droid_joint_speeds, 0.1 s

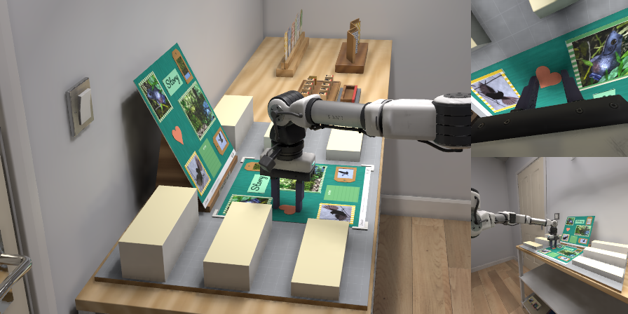R joints -39 95 99 80 84 82 68, 835 -8 24, 0 0 -100, 95 -31 0, 40. Torso joints 614. Base. Camera 870 1350 746, 5 -91 -41, -100 -4 -3

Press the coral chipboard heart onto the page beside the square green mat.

[-0.08, 0.01, 0.00, 0.12, 0.00, -0.01, -0.04, 0.65, 0.000, 0.000, 0.000, 0.00]
